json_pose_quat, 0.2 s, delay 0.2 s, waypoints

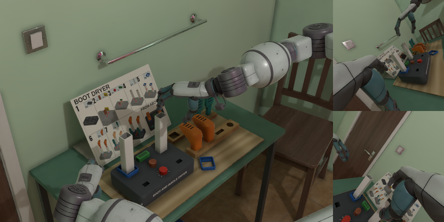R 763 -111 317, 41 -1 -91, 90 12 41, 79, tips 22 8 153, 30 108 155, 6 108 154. L 867 247 212, 18 -38 -91, -38 82 -42, 119, tips 22 14 152, 30 -130 154, 6 -130 154. Base. Camera 271 1013 1183, 34 -74 -58, -91 -42 0
{"right": {"position": [0.763, -0.111, 0.317], "rotation": [0.161, 0.650, 0.730, 0.137], "gripper": 0.079, "thumb": [0.022, 0.008, 0.153], "index": [0.030, 0.108, 0.155], "middle": [0.006, 0.108, 0.154]}, "left": {"position": [0.867, 0.247, 0.212], "rotation": [0.047, -0.210, 0.954, -0.210], "gripper": 0.119, "thumb": [0.022, 0.014, 0.152], "index": [0.030, -0.130, 0.154], "middle": [0.006, -0.130, 0.154]}, "base": [0.000, 0.000, 0.000]}

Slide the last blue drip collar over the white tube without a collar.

{"right": {"position": [0.709, -0.166, 0.272], "rotation": [0.117, 0.749, 0.630, 0.165], "thumb": [0.022, 0.009, 0.154], "index": [0.030, 0.107, 0.155]}, "left": {"position": [0.867, 0.247, 0.213], "rotation": [0.048, -0.210, 0.954, -0.210]}}
